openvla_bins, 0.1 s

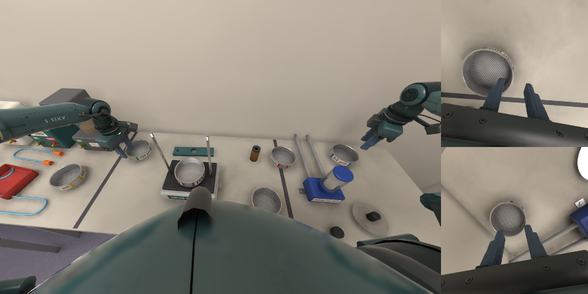R 555 -17 562, 6 59 80, -52 70 -48, 36. L -390 18 615, 0 65 76, -21 74 -64, 36. Base. Head -7 50. Camera 560, 0 -64 -76

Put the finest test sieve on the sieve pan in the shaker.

123 131 128 125 123 126 84 128 128 128 128 128 128 83 128 128 128 128 128
